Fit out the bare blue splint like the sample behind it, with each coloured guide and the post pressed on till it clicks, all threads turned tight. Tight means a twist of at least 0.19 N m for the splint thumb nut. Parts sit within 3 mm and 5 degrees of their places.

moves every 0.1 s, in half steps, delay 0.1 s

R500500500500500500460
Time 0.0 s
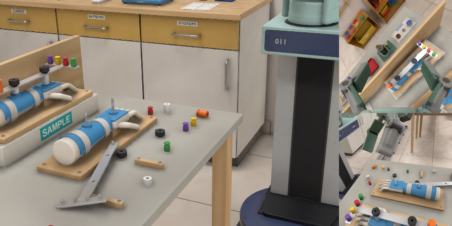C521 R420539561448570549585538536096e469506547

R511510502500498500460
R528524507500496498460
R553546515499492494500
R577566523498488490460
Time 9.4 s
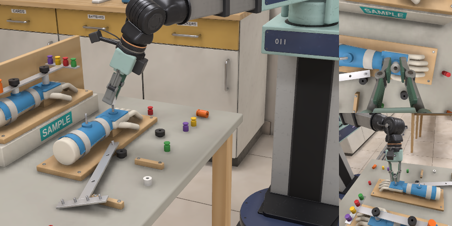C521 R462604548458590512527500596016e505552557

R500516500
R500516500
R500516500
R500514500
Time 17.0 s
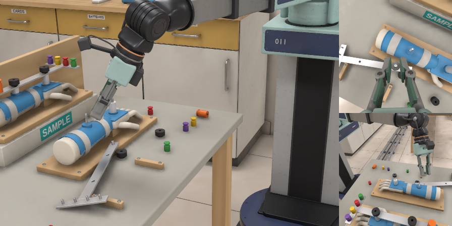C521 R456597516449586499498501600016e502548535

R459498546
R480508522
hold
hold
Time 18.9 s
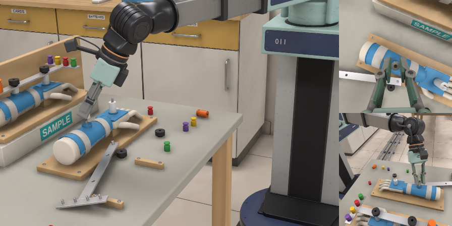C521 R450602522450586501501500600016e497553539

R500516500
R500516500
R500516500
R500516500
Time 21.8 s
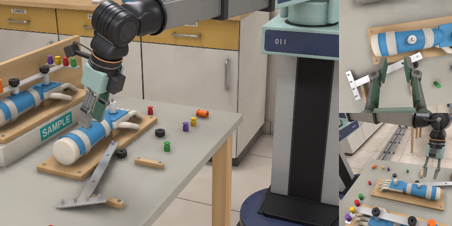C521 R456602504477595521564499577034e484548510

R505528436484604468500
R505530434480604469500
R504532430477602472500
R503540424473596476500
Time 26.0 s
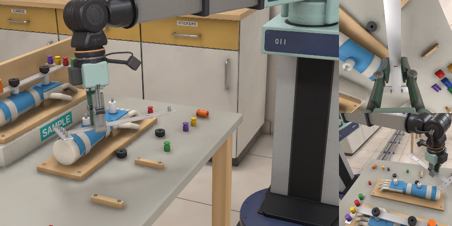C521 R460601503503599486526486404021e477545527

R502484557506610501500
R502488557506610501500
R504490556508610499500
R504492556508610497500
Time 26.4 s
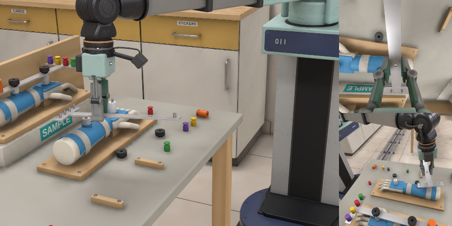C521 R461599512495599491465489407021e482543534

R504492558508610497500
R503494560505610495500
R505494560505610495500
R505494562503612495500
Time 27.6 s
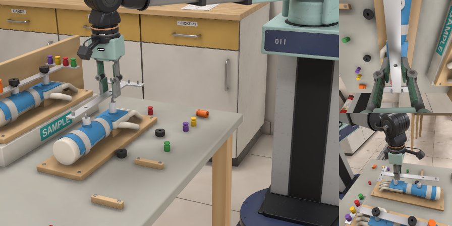C521 R462599546501600502409500542021e482543559

hold
hold
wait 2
R500502502
R500506502
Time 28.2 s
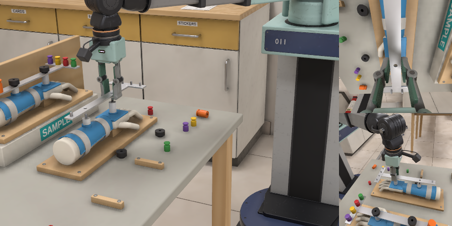C521 R462600547501600502410500543021e482544560

R500508502
R500512500
R500512500
R500514500
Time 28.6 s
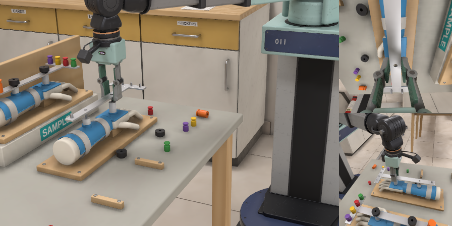C521 R463602547501600502410500543021e482546560

R500514500
R500514500
R500514500
R500514500
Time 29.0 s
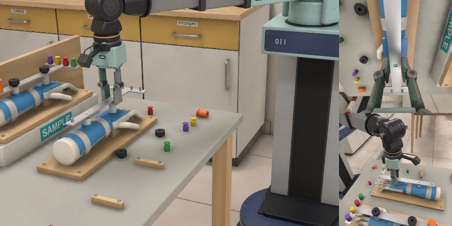C521 R463604547501600502410500543021e483548560

R500516500
R500514500
R500500500
hold
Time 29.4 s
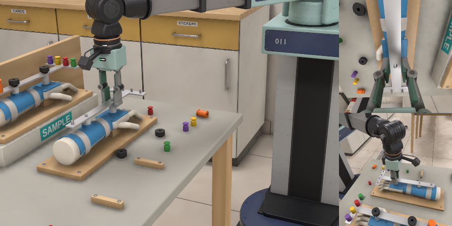C521 R463605547501600502410500543021e482549560

hold
hold
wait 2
R500500500500500500511
hold
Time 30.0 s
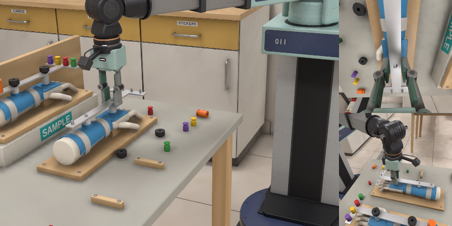C521 R462605547501600502410500543021e483548560

hold
hold
hold
hold
R500484500
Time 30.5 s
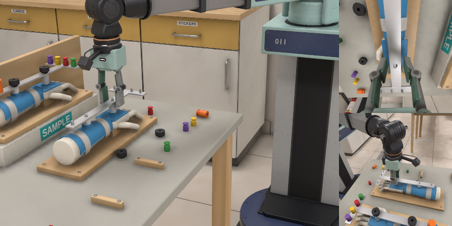C521 R462605547501600502410500543032e483548560

R502466500
R514446498500490500500
R526440495500476500500
R542462495500446500500
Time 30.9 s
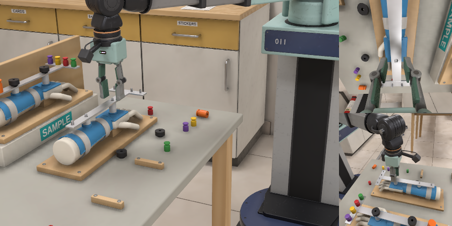C521 R464598547501600502408500539032e484542560

R552492495500418500506
R554514496498400500500
R552520497498392500500
R548520497498390500500
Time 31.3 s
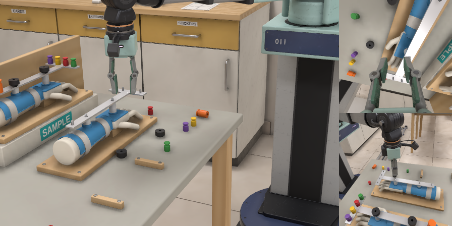C521 R472598547499600502400500490038e493542561

R546518496500388498500
R542520497500388498500
R540522497500388498500
R538524497498388498500
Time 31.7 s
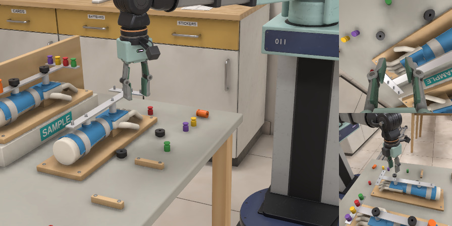C521 R480601546499600501426500433038e500545561

R540528497498388498500
R540532497500388500500
R540536497500390500500
R538542495500396500500
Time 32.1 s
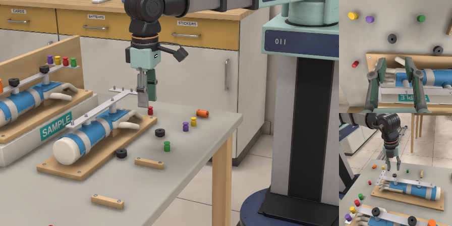C521 R486606546499600500479500402038e506549562

R536548498500406498500
R528548497500432498500
R518544499500460498500
R510530498500482500500
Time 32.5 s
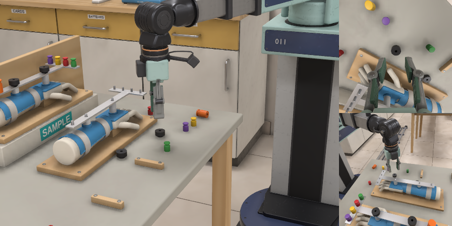C521 R491614546500600500522500403038e510556562

hold
R502504500
hold
hold
R500512500
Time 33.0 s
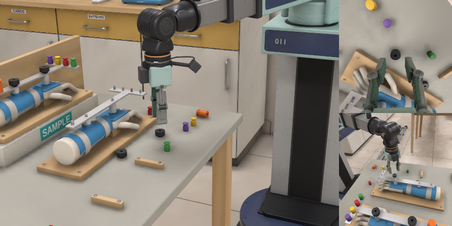C521 R492616545500600500525500403038e511557562

R502526500
R502540500
R502544500
R500540500
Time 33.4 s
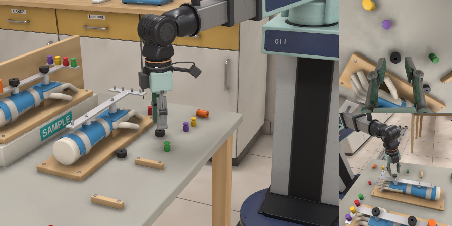C521 R492621545500600500525500403038e511562562

R500534500
R500522500
R500514500
hold
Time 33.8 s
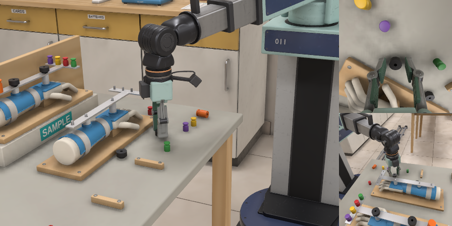C521 R492625545500600500525500403038e511565562

hold
hold
R500500500500500500462
hold
hold
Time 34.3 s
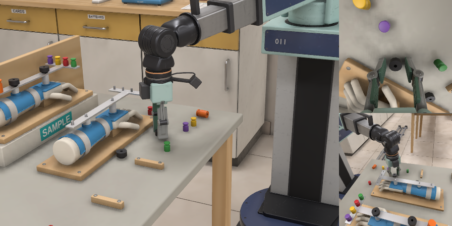C521 R492626545500600500525500403036e511566562

hold
hold
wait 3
R500486500
R498468500
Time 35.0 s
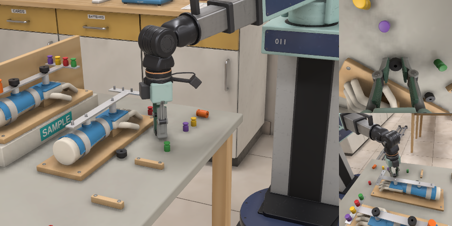C521 R492626545500600500525500403024e511566562

R492444501500496500500
R482424503500488500500
R464414504500464500500
R446410506500438500500
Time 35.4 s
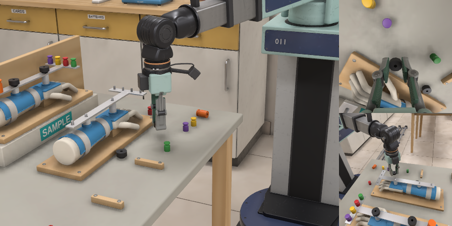C521 R490617546500600500529500404024e509556562

R436418505500418500500
R432428506502408500500
R430438506500404500500
R424448507500404500500
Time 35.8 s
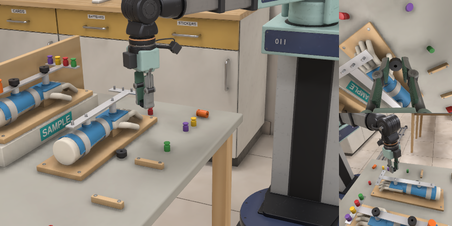C521 R480603546500600500567500426024e499546562

R416456509500412500500
R414470509500424500500
R430490506500448502500
R454508504
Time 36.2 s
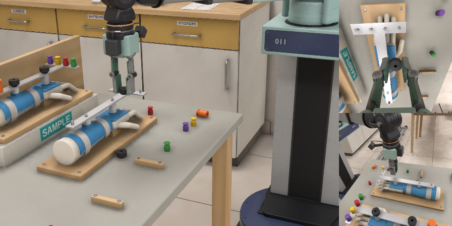C521 R467597547500600500594499465024e486541562

R478514502
hold
hold
R500500500500500500500
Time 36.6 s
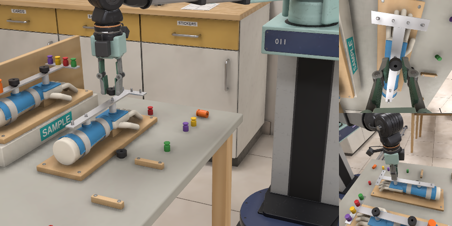C521 R463598548500600500596500473024e484542562

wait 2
R500502500
R500504500
R500508500
R500512500
R502514500
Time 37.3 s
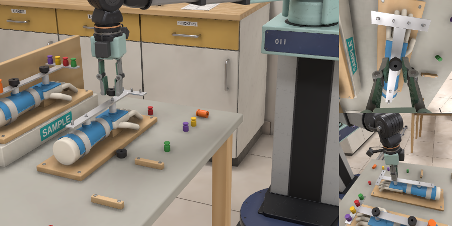C521 R463599548500600500596500473024e483543562

R500516500
R500516500
R500516500
R500500500
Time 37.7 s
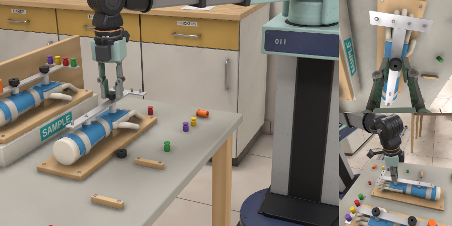C521 R463601548500600500596500473024e483545562

hold
hold
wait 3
R500500500500506500500
R500500500500544500500
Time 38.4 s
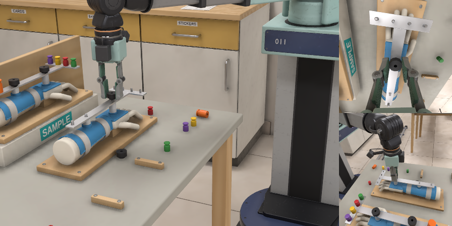C521 R463601548500600500596500473024e484545562

R500502500500588500500
R502502500500622500500
R502502500500636500500
R500502500500640498500
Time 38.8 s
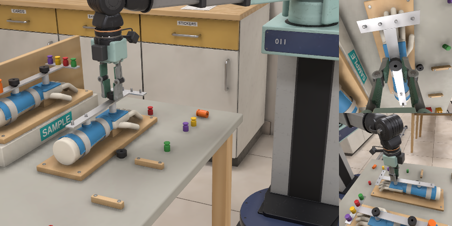C521 R463601548500600500573500432024e484545562

R500502500500642498500
R500502500500642500500
R500502500500642500500
R500502500500642500500
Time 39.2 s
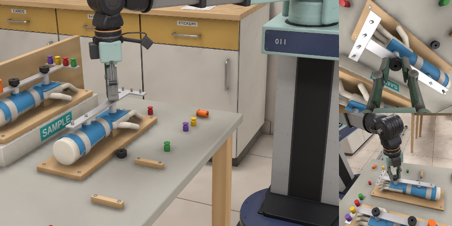C521 R463601547500600500503500400024e484545562

R500502500500644500500
R500502500500644500500
R500502500500644500500
R500502500500642500500
